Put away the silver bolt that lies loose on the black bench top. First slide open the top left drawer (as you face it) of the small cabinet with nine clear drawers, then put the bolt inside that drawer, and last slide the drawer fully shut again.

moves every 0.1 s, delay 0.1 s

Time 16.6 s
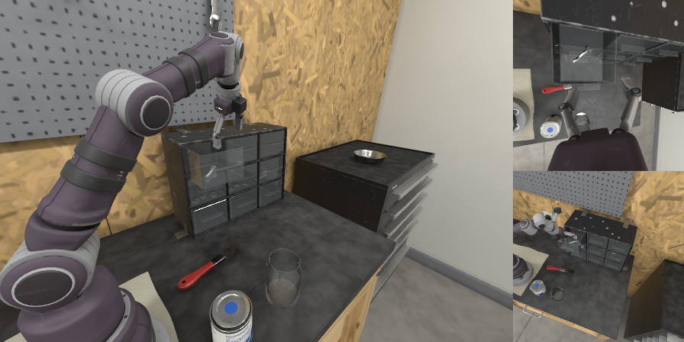C521 R487523368486585551557465574068e471501307

R502528486495513533500
R494523496495510526500
R488517506496507518500
R482510516498503510500
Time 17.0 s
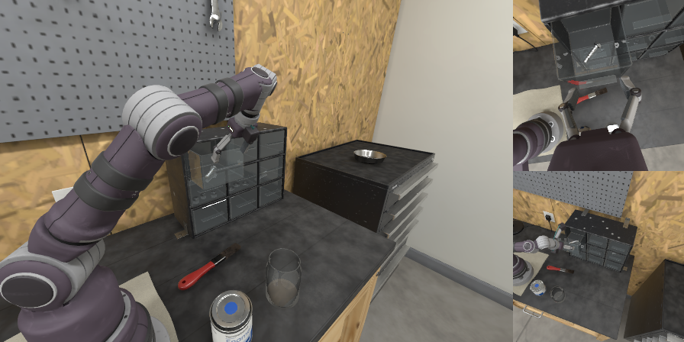C521 R487533364461578550576497564068e481506301

R478505525
R473502532
R469500537500500500500
R469499537
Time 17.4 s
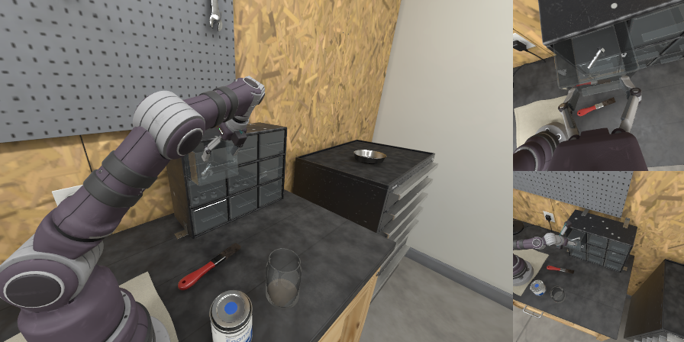C521 R479534372459577549577500564068e480507305

R472499534
R479500526
R486500517
R493500509
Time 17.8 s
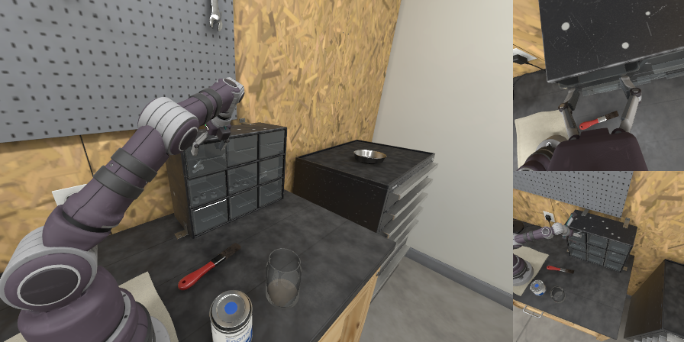C521 R470534383459577549577500564068e475509315

hold
hold
hold
R505498495500500500524
R511496487
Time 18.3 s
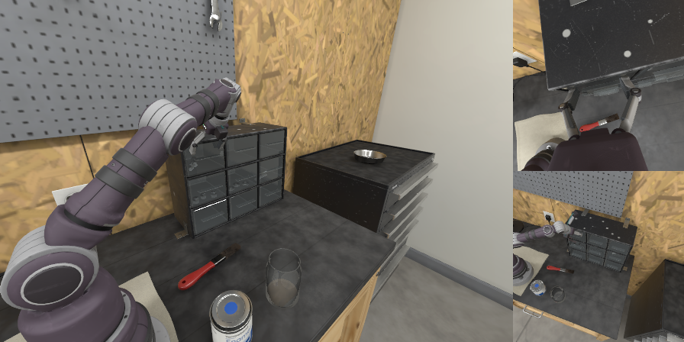C521 R469534385459577550577500564068e474509317

R519493476
R526490468
R527490466
R525491470
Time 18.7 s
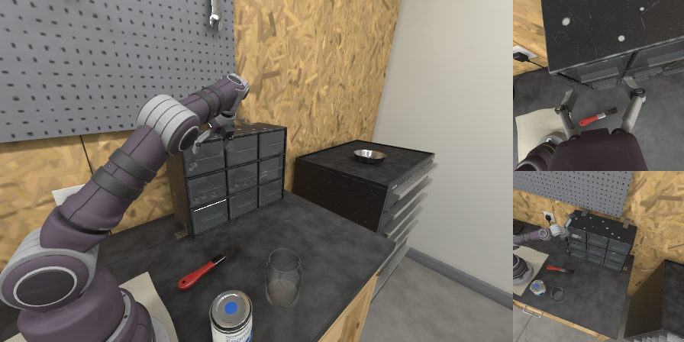C521 R475532378459576550577500564079e477508312

R519493477
R513495484
hold
hold
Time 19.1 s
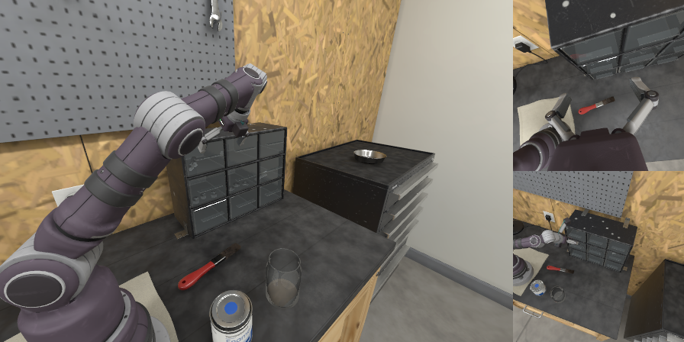C521 R482529369459576550577500564092e480507306

hold
hold
R500500500
hold
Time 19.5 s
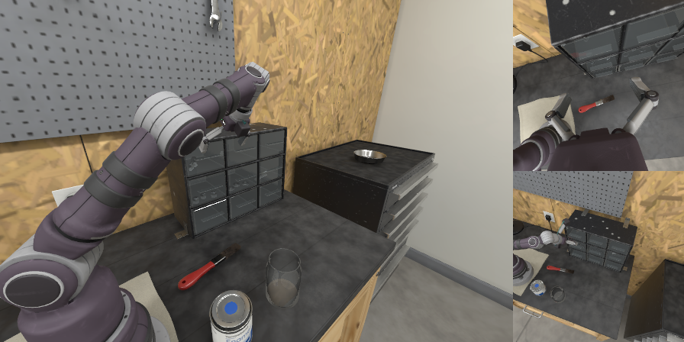C521 R483529368459577550577500564092e480507305

hold
hold
hold
hold
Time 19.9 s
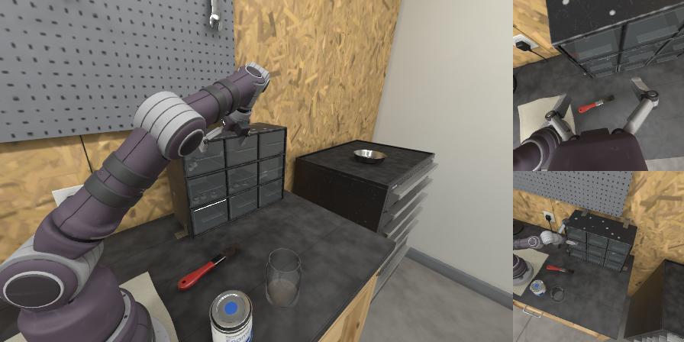C521 R483529368459577550577500564092e480507305

hold
hold
hold
hold
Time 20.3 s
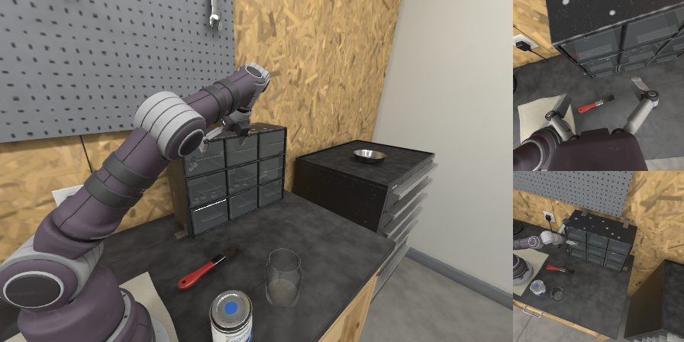C521 R483529368459577550577500564092e480507305

done
